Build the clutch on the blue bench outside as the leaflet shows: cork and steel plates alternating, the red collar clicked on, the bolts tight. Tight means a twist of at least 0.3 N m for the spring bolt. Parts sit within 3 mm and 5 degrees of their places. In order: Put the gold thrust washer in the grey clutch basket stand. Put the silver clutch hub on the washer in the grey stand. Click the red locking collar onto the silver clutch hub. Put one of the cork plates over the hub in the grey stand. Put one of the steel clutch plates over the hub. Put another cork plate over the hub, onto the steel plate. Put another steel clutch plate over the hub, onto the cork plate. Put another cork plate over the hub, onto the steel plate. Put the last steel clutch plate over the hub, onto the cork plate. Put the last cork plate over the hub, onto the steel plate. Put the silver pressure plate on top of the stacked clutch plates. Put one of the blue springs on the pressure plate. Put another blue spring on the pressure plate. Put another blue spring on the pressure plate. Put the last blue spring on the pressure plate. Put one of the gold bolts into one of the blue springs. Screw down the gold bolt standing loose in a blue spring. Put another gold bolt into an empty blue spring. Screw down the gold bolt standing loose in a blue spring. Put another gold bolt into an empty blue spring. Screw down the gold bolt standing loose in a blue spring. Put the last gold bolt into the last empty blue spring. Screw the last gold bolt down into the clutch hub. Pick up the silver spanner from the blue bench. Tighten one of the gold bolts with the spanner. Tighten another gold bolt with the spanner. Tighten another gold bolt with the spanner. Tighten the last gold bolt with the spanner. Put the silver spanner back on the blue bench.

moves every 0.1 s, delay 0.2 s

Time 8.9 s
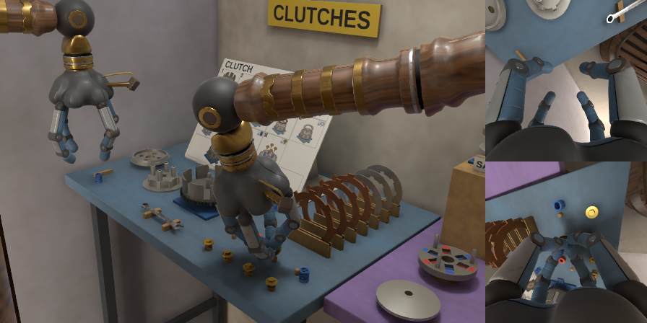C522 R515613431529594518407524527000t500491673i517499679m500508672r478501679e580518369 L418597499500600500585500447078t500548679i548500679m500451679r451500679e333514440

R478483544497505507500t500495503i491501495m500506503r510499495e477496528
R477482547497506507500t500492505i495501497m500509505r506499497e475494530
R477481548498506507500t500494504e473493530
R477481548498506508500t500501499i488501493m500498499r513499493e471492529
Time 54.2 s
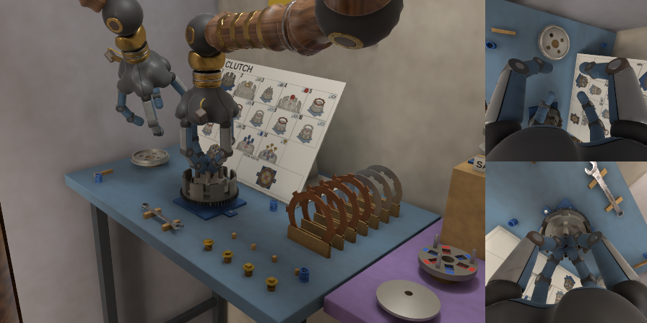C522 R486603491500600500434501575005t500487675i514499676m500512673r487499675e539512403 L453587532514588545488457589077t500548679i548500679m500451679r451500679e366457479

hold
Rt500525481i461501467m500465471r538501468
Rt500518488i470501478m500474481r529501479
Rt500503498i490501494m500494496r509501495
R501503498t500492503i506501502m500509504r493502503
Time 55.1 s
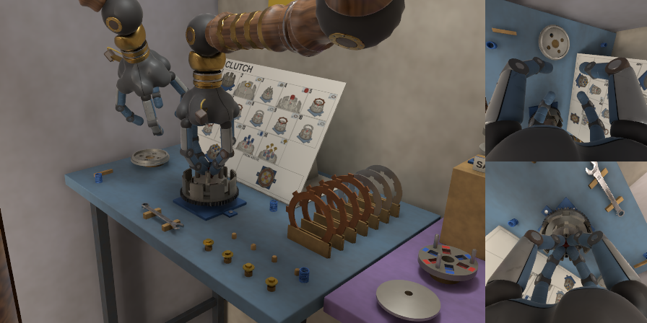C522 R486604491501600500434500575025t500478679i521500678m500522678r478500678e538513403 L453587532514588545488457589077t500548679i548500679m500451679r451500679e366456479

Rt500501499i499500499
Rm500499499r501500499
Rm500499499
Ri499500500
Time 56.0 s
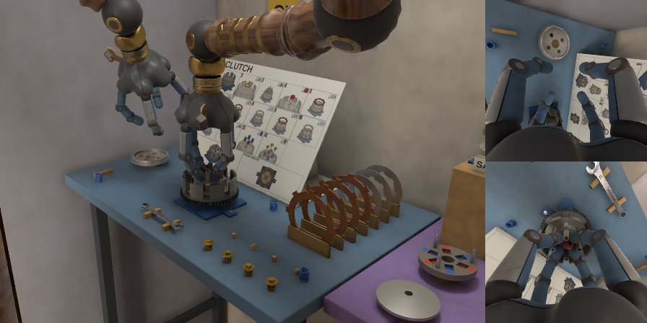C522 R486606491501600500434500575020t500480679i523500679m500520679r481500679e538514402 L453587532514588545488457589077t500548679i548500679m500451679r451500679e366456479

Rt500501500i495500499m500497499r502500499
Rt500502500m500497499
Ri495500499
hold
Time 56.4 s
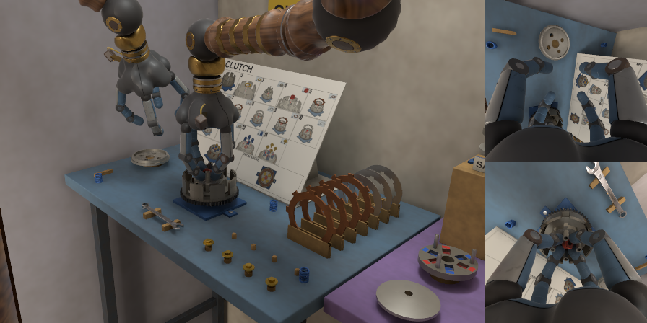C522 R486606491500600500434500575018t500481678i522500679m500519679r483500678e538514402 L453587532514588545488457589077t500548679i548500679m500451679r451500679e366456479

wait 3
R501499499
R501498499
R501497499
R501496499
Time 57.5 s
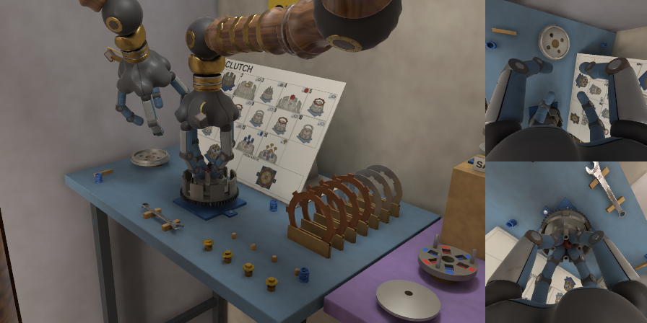C522 R486605491501600500434500575018t500481678i521500679m500518678r483500677e538513402 L453587532515588545488457589077t500548679i548500679m500451679r451500679e366456479

hold
Ri498500499
Ri500500499m500499500
Rt500499500i501500500m500501500r499500500
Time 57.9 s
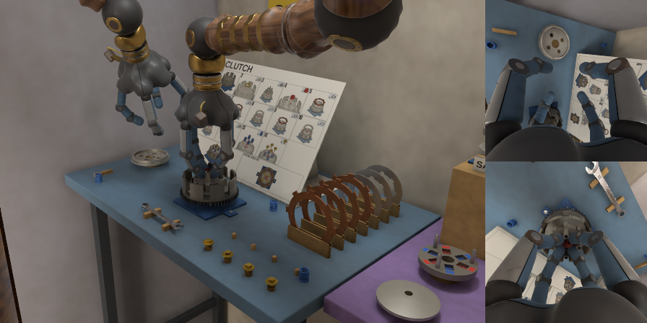C522 R486604491501600500434500575017t500481678i520500679m500518678r483500677e538513402 L453587532515588545488457589077t500548679i548500679m500451679r451500679e366456479

R501501499t500498500i502500500m500502500r498500500
R501503498
R500503498t500499500
hold
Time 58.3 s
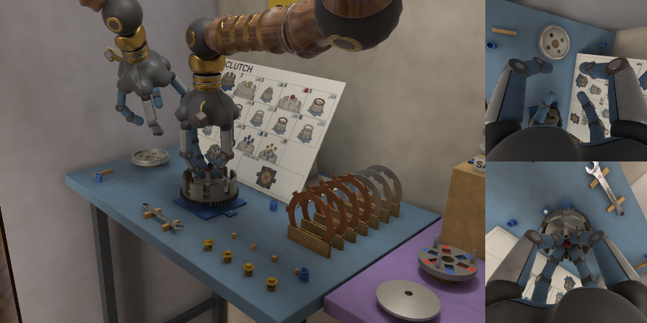C522 R486605491501600500434500575020t500480678i521500679m500519678r482500677e538513402 L453587532514588545488457589077t500548679i548500679m500451679r451500679e366456479

Rt500501500
hold
Rt500501501m500498501r500500502
Rt500499500i498500499m500499500r499500501
Rt500503498i493500497m500495497r504500498
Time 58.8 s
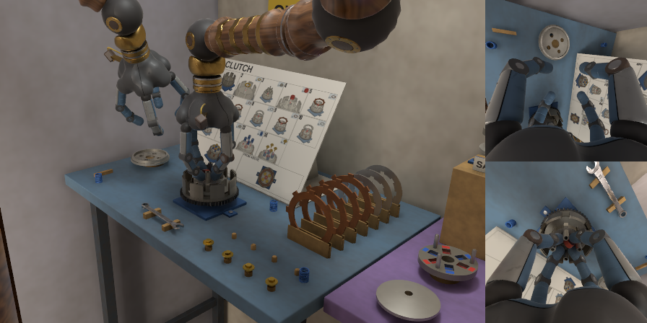C522 R486606491501600500434500575020t500480679i523500679m500519679r481500679e538514402 L453587532514588545488457589077t500548679i548500679m500451679r451500679e366456479

Rt500504498i492500496m500494496r506500496
Rt500504498i491500496m500494497r506500497
Rt500504499i491501496m501493497r505500498
R501498499i492501496m501495497r502500499
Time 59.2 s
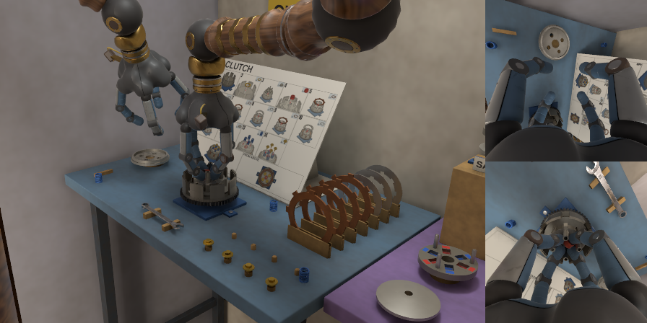C522 R486606491501600500434500575016t500482677i521499678m499517677r485500676e537514402 L453587532515588545488457589077t500548679i548500679m500451679r451500679e366456479

R501495499
R501491499t500503498i492500496m501494497
R501488499t500504497i491500495m502493496r503500498
R501488498t500505497i490500495m502492496r503500498
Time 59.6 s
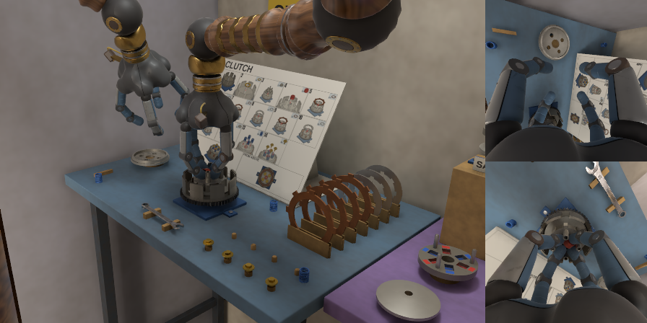C522 R486604491500600500434500575015t500482678i520500678m499517677r487500675e538513402 L453587532515588545488457589077t500548679i548500679m500451679r451500679e366456479

Ri490500495m502491495r503500498
Rt500503499i494500498m502495498r499500501
R500503499
R500507499i494500497
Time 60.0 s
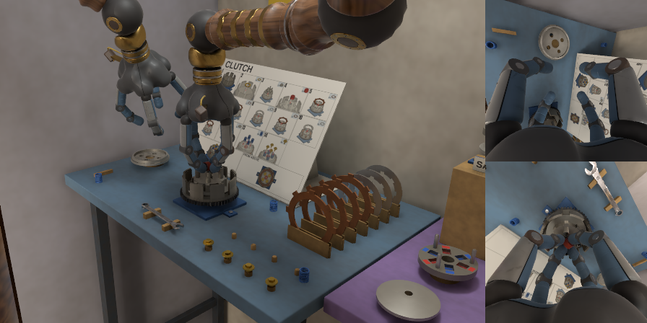C522 R486602491501600500434500575015t500482677i519500678m498517677r489500673e539513402 L453587532514588545488457589077t500548679i548500679m500451679r451500679e366456479

R500508498m503495497
R500507498
R501507498t500504498i493501497m503494497r501500500
Rt500505497i492501496m503493497r502500499
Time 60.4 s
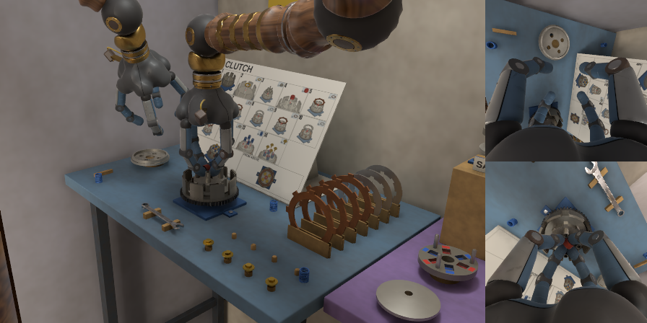C522 R486604491500600500434500575015t500482678i519499678m499516677r488500675e538513402 L453586532515588545488457589077t500548679i548500679m500451679r451500679e366456479

Ri491501496r503500498
Rt500505497
Rt500504498i493501497m502494497r501500499
Rt500501499i498500499m501498499r499500500
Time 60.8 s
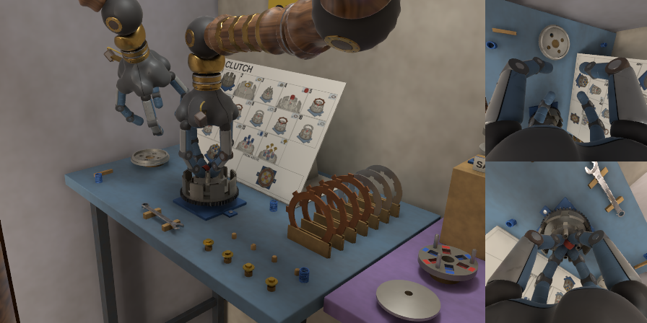C522 R486604491500600500433500575014t500483677i519499678m499516676r490500673e537514402 L453587532514588545488457589077t500548679i548500679m500451679r451500679e366457479

R502503498t500499500i501500500m500501500r498500501
R502500498t500499500i501500500r497500501
R501496498r498500501
R500491498
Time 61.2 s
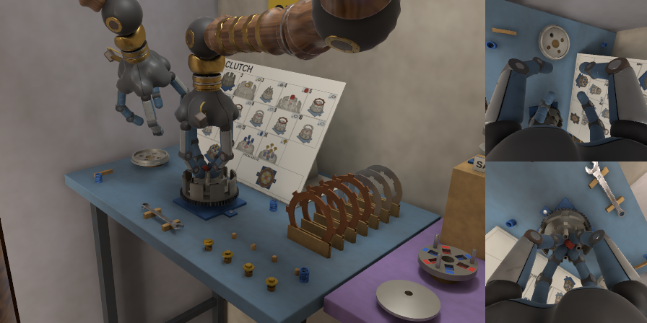C522 R486605491500600500434500575017t500481677i522499678m498518677r489500674e538514402 L453587532514588545488457589077t500548679i548500679m500451679r451500679e366457479

R500489498
hold
hold
Ri498500499
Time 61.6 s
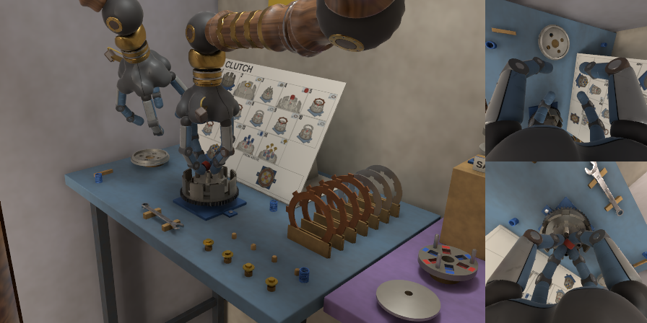C522 R486602491501600500434500575017t500481677i522499678m498518677r488500674e539513402 L453587532515588545488457589077t500548679i548500679m500451679r451500679e366456479

hold
Rt500499502i501501501m502504502r494500505
Rt500502502r496500505
Rr499500503
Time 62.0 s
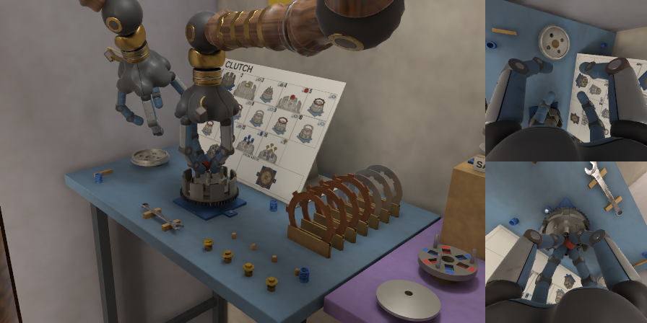C522 R486602491501600500434500575018t500481678i522499678m498519677r486500676e539513402 L453587532514588545488457589077t500548679i548500679m500451679r451500679e366456479

Rt500505500r504500501
Rt500505500r505500500
Rt500505500r505500500
Rt500505500r506500500
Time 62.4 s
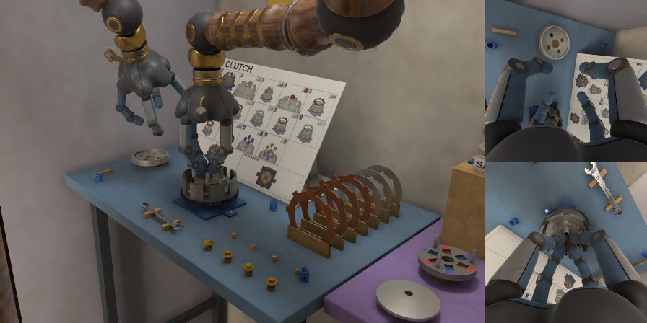C522 R486602491501600500434500575016t500485679i523500679m500521679r486500679e539513402 L453587532514588545488457589077t500548679i548500679m500451679r451500679e366456479

Rt500506499r506500499
Rt500506499r506500499
Rt500503498i496500498m500497499r505499497
Rt500504498i493500498m500494498r508498496
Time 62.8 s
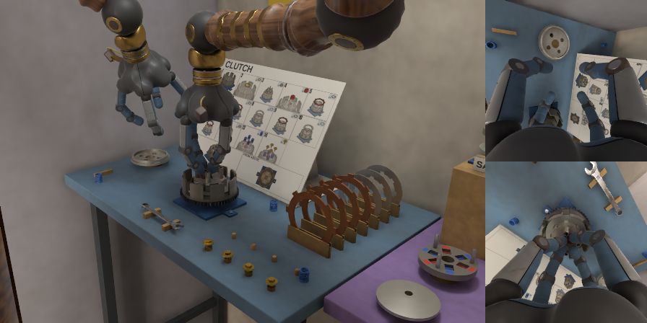C522 R486602491501600500434500575012t500490680i523500679m500521679r490502680e539513402 L453587532514588545488457589077t500548679i548500679m500451679r451500679e366456479

Rt500504499i495500500m500496500r504498498
Ri497500501m500497501
Ri497500501m500497501
Ri501500500m500495500
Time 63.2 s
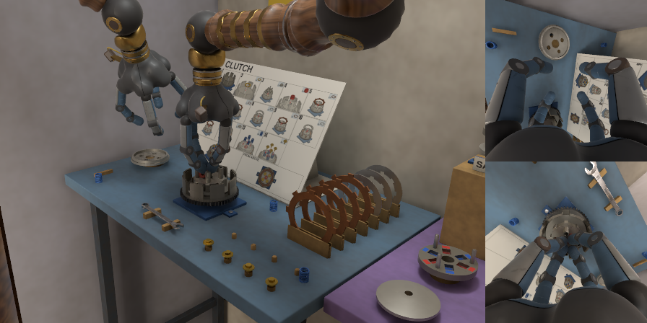C522 R486602491501600500434500575007t500491680i518500679m500518679r490503680e539513402 L453587532514588545488457589077t500548679i548500679m500451679r451500679e366456479

R501501498t500502499m500494500e496497503
R501505498m500494500e495497503
R501508499m499493499r504498498
R501511498t500508495i492500496m499491494r511499493
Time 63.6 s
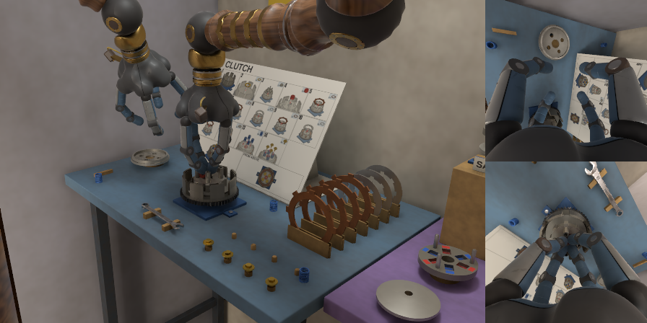C522 R486603491500600500434500575004t500491680i518500678m501514680r489502681e539512403 L453587532514588545488457589077t500548679i548500679m500451679r451500679e366456479

R501516497
R502520497r512498494
R502520498i493502498m500492496
R502519498
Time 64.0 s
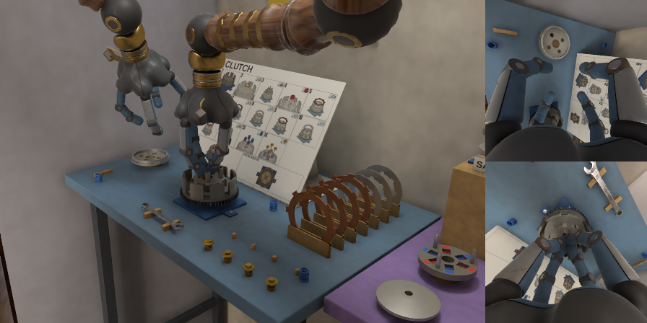C522 R485603491499600500434499575003t500491680i517498677m500513678r490502680e538512403 L453586532515588545488457589077t500548679i548500679m500451679r451500679e366457479

R502512497
R502505497
R502500497
R502497497
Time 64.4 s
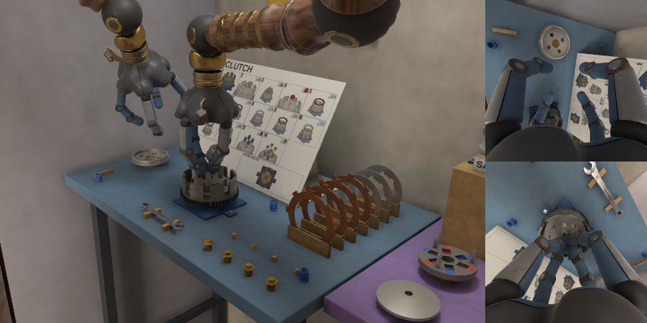C522 R486603491499600500434500575003t500491680i517498677m501513679r490502681e538513403 L453587532514588545488457589077t500548679i548500679m500451679r451500679e366457479

R501496497
R501497498
hold
hold
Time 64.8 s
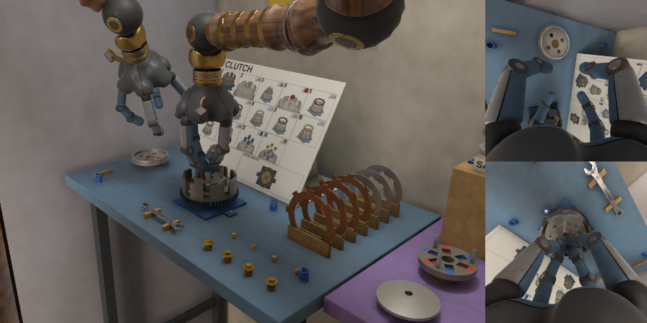C522 R486602491500600500434500575001t500491679i515499677m502512678r490502680e539513402 L453587532515588545488457589077t500548679i548500679m500451679r451500679e366456479

hold
Rt500503498i498501499m498497498r505498496
Rt500493499i504501500m498505499r495498497
Rt500487499i507501501m498510500r488498498
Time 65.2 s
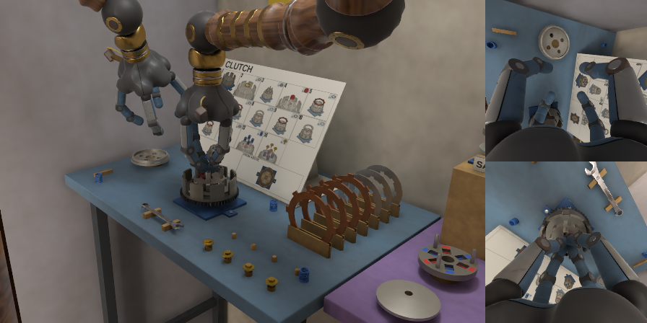C522 R486602491500600500434500575001t500491679i515499677m502512678r490502680e539512402 L453587532515588545488457589077t500548679i548500679m500451679r451500679e366456479

Rt500488499i507501501m499510501r488499499
Rt500492500
Rm500503501r496500501
hold
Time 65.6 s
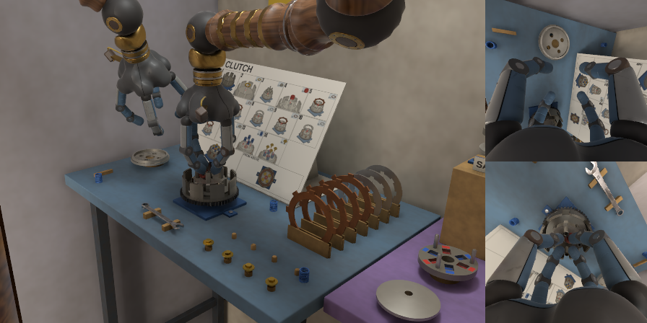C522 R486602491501600500434500575024t500478678i522500678m500522679r479500678e539512402 L453587532514588545488457589077t500548679i548500679m500451679r451500679e366456479

R500500498
R500503498
R500506498
R500507498
R500506498
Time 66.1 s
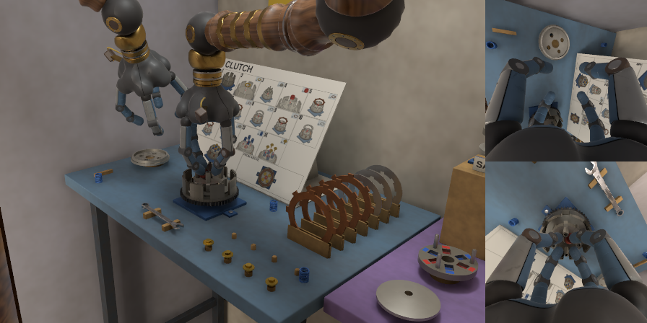C522 R486603491501600500434500575026t500477678i523500678m500522679r477500679e538513402 L453587532514588545488457589077t500548679i548500679m500451679r451500679e366456479

Ri500500501
R501501499
hold
R500499498
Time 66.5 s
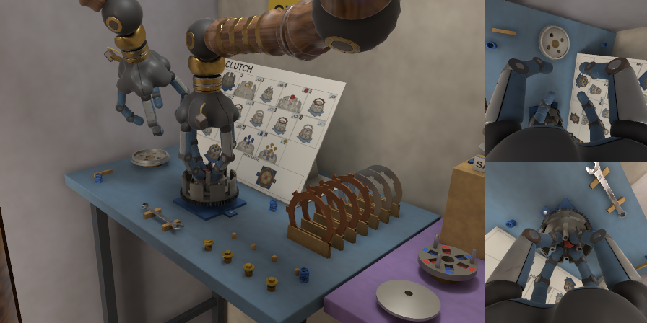C522 R486605491501600500434500575026t500477678i523500679m500522679r477500679e537514402 L453587532514588545488457589077t500548679i548500679m500451679r451500679e366456479

Rt500502500m500497500r503500500
Rt500504500m500495500r505500500
Rm500496500
Rt500501500i496500499m500497499r503500499
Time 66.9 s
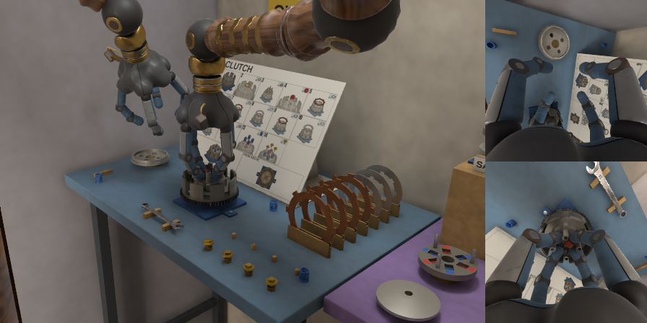C522 R486606491501600500434500575022t500479679i523500679m500520679r479500679e537514402 L453587532514588545488457589077t500548679i548500679m500451679r451500679e366456479

Rt500500499i495500498m500498498r502500498
Rt500501499i494500498m500497498r503500498
hold
Rr501500500
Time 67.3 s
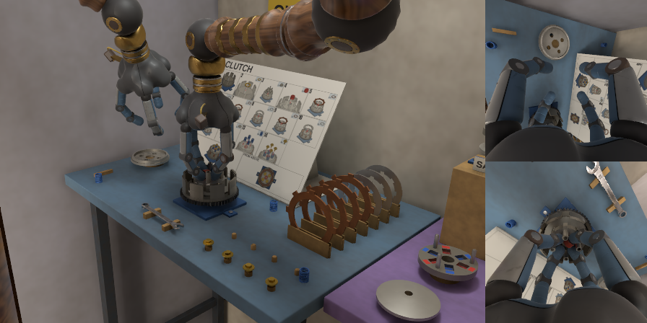C522 R486606491501600500434500575018t500480678i521500679m500518678r483500677e537514402 L453587532515588545488457589077t500548679i548500679m500451679r451500679e366456479

hold
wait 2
R501498499
R501497499
R501496499
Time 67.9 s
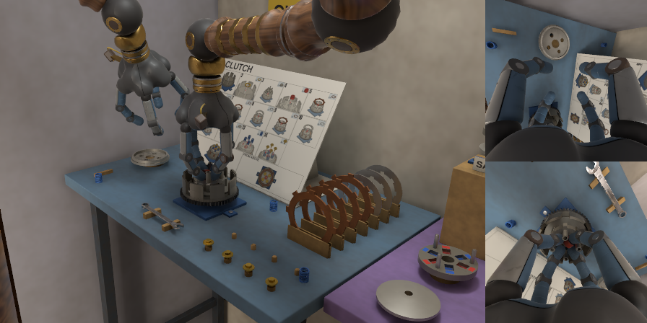C522 R486606491501600500434500575017t500481678i521500679m500518678r484500677e537514402 L453587532514588545488457589077t500548679i548500679m500451679r451500679e366456479

R501496498
hold
R500498498
hold
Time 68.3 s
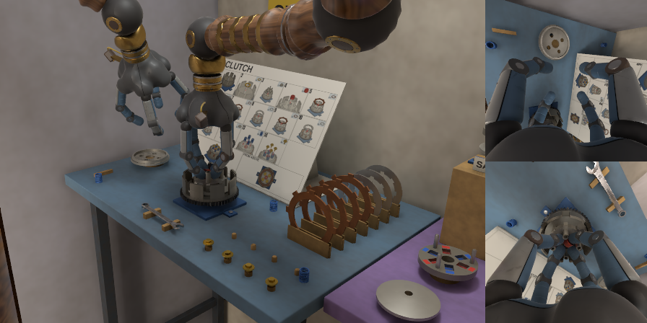C522 R486605491501600500434500575017t500481678i520500679m500517678r484500677e538514402 L453587532514588545488457589077t500548679i548500679m500451679r451500679e366456479

hold
hold
Rt500500501i499500499m501500500r499500500
Rt500498501i501500500m500503501r496500501
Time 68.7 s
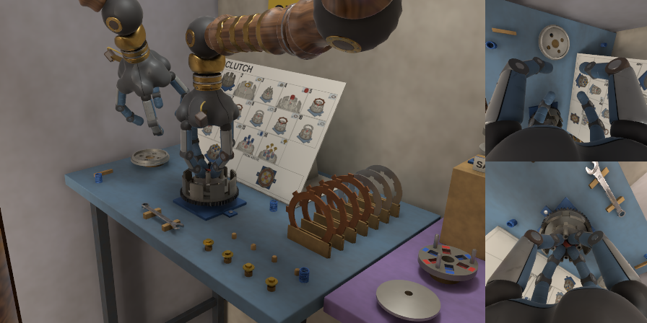C522 R486604491501600500434500575016t500481678i519500679m500517678r484500677e538514402 L453587532515588545488457589077t500548679i548500679m500451679r451500679e366456479

R501501499t500497501i502500500m500505501r494500501
R500503499i503500501
R500503498r497500501
hold
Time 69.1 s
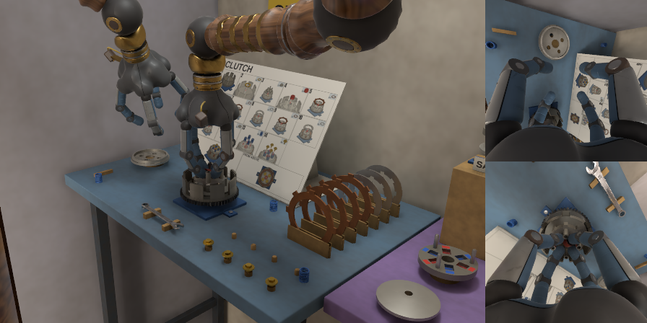C522 R486605491501600500434500575022t500479679i521500678m500520678r480500678e537514402 L453587532514588545488457589077t500548679i548500679m500451679r451500679e366456479

hold
hold
Rt500505500i499500500m500495500r505500500
hold
Rt500501499i497500499m500499499r502500499
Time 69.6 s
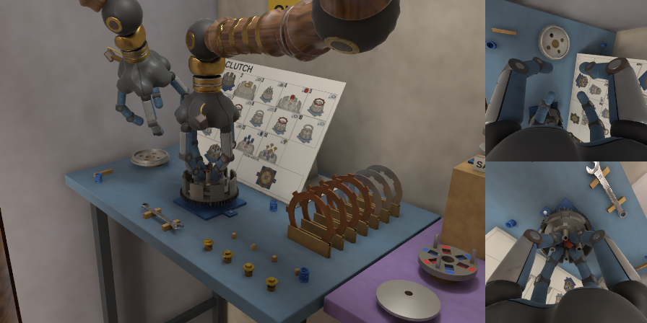C522 R486606491501600500434500575024t500478679i523500679m500522679r478500679e537514402 L453587532514588545488457589077t500548679i548500679m500451679r451500679e366456479

Rt500502498i493500497m500496497r504500497
Rt500503497i490500495m500494496r505500496
Rt500501499i494500497m500498498r502500498
R501497499t500502499i494500497m501497498r501500499
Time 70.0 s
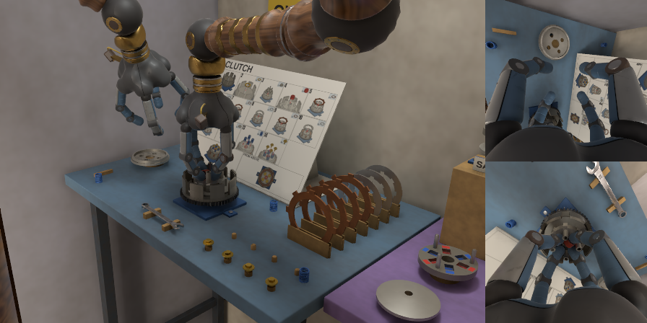C522 R486606491501600500434500575017t500482678i521500679m500518678r483500677e537514402 L453587532515588545488457589077t500548679i548500679m500451679r451500679e366456479

R501493499i493500497m501496498r501500500
R501489499t500504498i492500496m501495498r503500499
R501488499t500505497i491500495m501494497r504500498
R501490499i490500495m501493496r504500498e499493505
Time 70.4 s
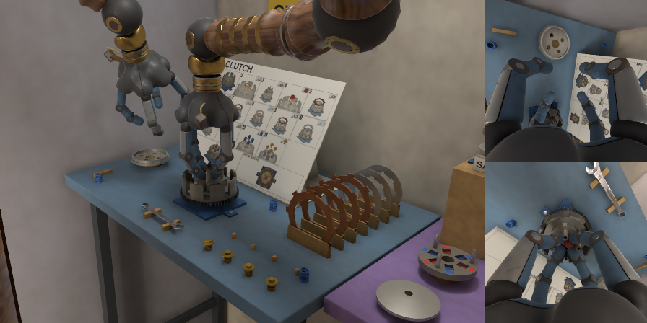C522 R486604491500600500434500575016t500482678i520500678m499518677r485500676e538513402 L453587532514588545488457589077t500548679i548500679m500451679r451500679e366456479

Rt500504498i492500496m502494497r501500499
R500500498t500503498i494499497m503496498r498500500
R500505498r498500501
R500508498
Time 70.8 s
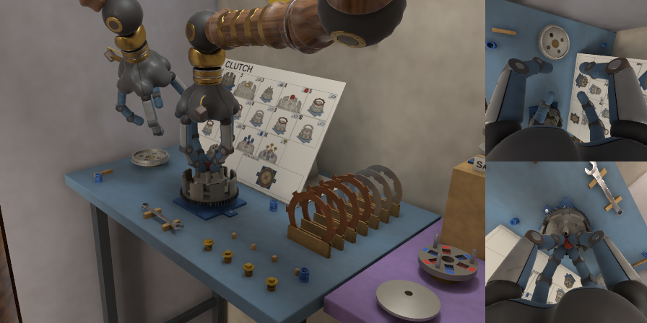C522 R486601491501600500434500575015t500482677i519500678m498517677r489500674e539512403 L453587532514588545488457589077t500548679i548500679m500451679r451500679e366456479

R500508498
R501507498
Rt500504498i493500497m502495498r502500499
Rt500505498i492500496m501494497r503500498
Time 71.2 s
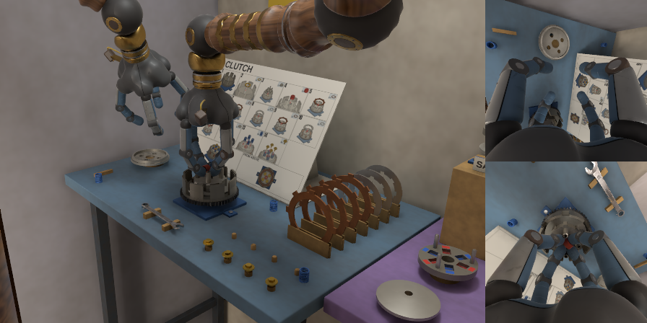C522 R486604491500600500434500575015t500482677i519500678m499517677r487500675e538513402 L453586532515588545488457589077t500548679i548500679m500451679r451500679e366456479

Ri491500496r503500498
hold
R501503499500500500500
Rt500503499i495500498m501496499
